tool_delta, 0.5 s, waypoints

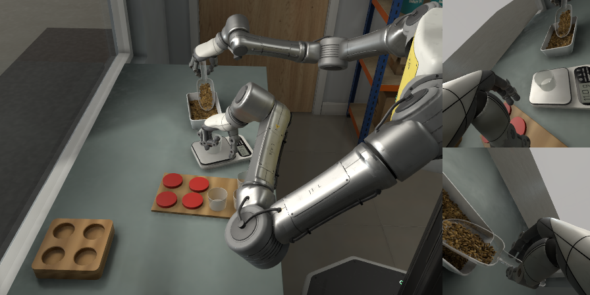R -65 744 1435, -8 92 39, -99 -3 -13, 15, tips 16 35 134, 26 66 135, 7 66 135, -11 47 60. L -2 739 955, 0 100 0, 82 0 -57, 66, tips 12 -10 134, 25 -92 135, 7 -91 135, -11 -43 71. Base. Camera 863, 0 61 79, 100 0 0

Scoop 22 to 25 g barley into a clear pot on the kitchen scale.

R555498519500507500485t500524491i498488495m499489495r500499500 L500500500500500500499t500500500m500500500r500500500
